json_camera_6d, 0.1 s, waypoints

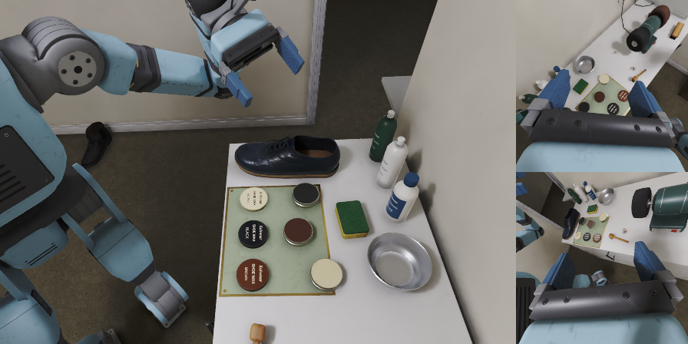R -234 268 265, 74 -13 66, 42 86 -30, 94. L 21 -150 547, 59 81 -4, -80 58 -19, 94. Camera 781, -6 -64 -77
{"right": {"position": [-0.234, 0.268, 0.265], "rotation": [0.525, -0.501, -0.688, 0.423, 0.855, -0.300], "gripper": 0.094}, "left": {"position": [0.021, -0.150, 0.547], "rotation": [0.133, -0.142, -0.981, -0.795, 0.575, -0.191], "gripper": 0.094}}

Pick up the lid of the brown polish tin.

{"right": {"position": [-0.234, 0.267, 0.265], "rotation": [0.525, -0.501, -0.688, 0.423, 0.855, -0.300], "gripper": 0.094}, "left": {"position": [0.033, -0.095, 0.566], "rotation": [0.224, -0.095, -0.970, -0.781, 0.578, -0.237], "gripper": 0.094}}
